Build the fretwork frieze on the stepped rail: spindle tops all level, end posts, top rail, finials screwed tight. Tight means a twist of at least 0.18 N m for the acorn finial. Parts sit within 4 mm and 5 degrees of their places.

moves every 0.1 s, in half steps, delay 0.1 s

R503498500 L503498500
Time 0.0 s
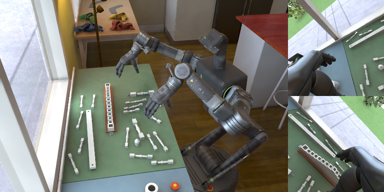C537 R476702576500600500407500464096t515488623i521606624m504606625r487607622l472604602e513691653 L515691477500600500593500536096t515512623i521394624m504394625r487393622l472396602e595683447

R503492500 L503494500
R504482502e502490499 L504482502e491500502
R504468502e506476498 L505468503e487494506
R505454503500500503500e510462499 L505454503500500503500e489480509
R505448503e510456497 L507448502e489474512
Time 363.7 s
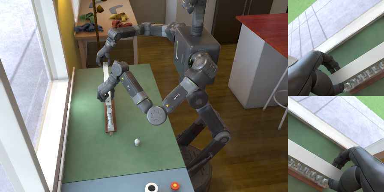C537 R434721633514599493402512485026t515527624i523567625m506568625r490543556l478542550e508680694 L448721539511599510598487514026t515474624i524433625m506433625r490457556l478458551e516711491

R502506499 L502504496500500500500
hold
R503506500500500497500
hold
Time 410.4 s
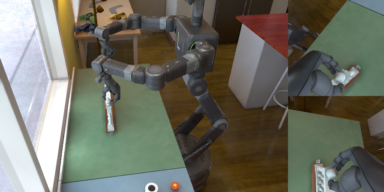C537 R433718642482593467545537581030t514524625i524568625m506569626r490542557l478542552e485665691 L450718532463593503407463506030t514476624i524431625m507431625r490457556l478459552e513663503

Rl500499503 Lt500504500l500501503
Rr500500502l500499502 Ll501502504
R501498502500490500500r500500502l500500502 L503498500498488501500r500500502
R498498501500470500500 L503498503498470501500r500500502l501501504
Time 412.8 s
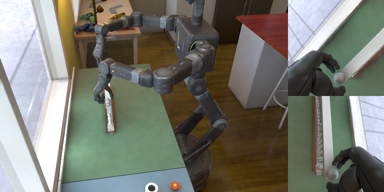C537 R432718640515593535465538414041t515518625i524574625m506575626r490540566l479540559e488664698 L448718532538593502592462505041t515481624i524426625m507426625r490459566l479461560e522662493

R511496501498390501500 L506494492499390498500
R511498504500390500500 L506496495499390498500e491492511
R511498504500388500500 L506498495498390501500e489494512
R511498504500388500500 L509498495498388501500e486496514
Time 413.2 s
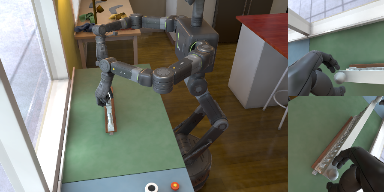C537 R433718640489593536529538412041t515518625i524574625m506575626r490540566l479540559e486666694 L449718531528592526567462564041t515481624i524426625m507426625r490459566l479461560e521661494

R510498505500388500500t500506500i500495500m500494500 L510498497500388500500t500494500i500504501m500505501e481502518
R508498509500390500500t500512500i500489500m500489500e494496481 L512498498499388498500t500489500i500510501m500510501e483504520
R506498508500400500500t500505499i500498500m500498499e494494484 L510496499499400498500t500496500i500501500m500501500e486506520
R504496507500418500500t500501500i500499500m500498500e495488488 L510496502500418500500t500492499i499504499m500504499r500500498l500499498e489504517
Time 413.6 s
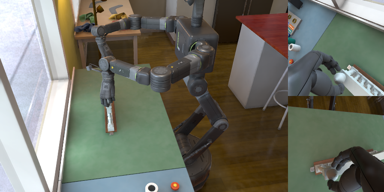C537 R434718640468593519580537452026t515526625i524567625m506567626r490540566l479540559e485666690 L449718531504593538508462592027t515474625i524432626m507432626r490459566l479461560e519661496

R504500505500446500500t500503500i500496500m500496500 L507500502500446500500t500491498i499505499m500505499r500500497l501500497
R503498503500474500500t500503500i500497500m500497500 L504498502500474500500m500506499l501500497
R503498500t500501500i500498500m500498500 L503498500r500500497l501499497
Rt500503499i500499499m500498499 Lt501492498r500500497l501500497
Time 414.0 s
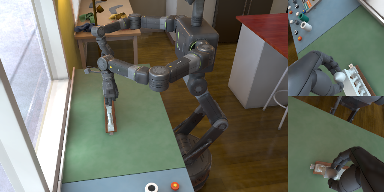C537 R434718641464593508590537480024t515527625i524566626m506566626r490540566l479540559e484664689 L450717531492593537479462590023t514471624i523433626m507434625r490459563l479461557e517662498

R503498500500500500500t500507498i499496499m500496498r500500498l500500499 L503498500500500500500t502492498l500500498
Rt500509498i499496499m500495498r500500497l500500497 Lr499500497l500500498
hold
R503498500500504500500r500500497l501500498 L501498502500504500500
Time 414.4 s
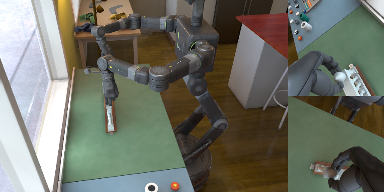C537 R434718641464593508591537480022t515528624i524564625m506566625r490540564l479540557e484664688 L450717531492593537479462590023t515471624i523433626m507434625r490459559l479460554e517662498

R502498499500520500500r500500497l501501498 L500498500500520500500r500499498l500499499
R500498497500542500500l501501498 L497500500500542500500
R499498496500574500500r500500497l500500498 L494500500500574500500
R498500494500596500500t501508498l500500498 L494500502501596502500r500499499l500499499
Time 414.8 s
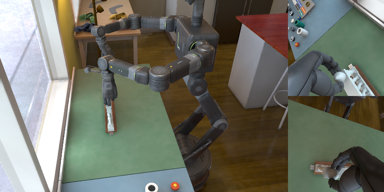C537 R434718641466593514586537465022t514528624i524564625m506566625r491540561l479540555e484665689 L449717531499593537495463593023t516471624i523433626m507434625r490459557l478459552e517662498

R496500493500608500500e506502516 L494500502501608502500e516494484
R495498494500612500500t502508498r499501498l500501498e506496519 L495500504501612502500
R493498495500614500500 L494498505500614500500t499493498r500499499
R493498498501614502500 L495498507500614500500
